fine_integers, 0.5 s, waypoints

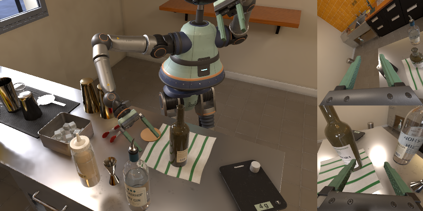R 520 -429 119, 77 43 -47, 40 -90 -17, 80. L 549 -145 531, 84 -27 -47, -52 -65 -56, 52. Camera 1181 -593 821, -75 24 -61, 32 95 -2
51958,-42862,11903,-23954,-3861,-13629,8000,54880,-14546,53091,-22337,12071,-15004,5240

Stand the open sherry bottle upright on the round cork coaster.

49611,-36966,14220,-20244,-8212,-15475,8000,54878,-14587,53075,-22332,12075,-14990,5240
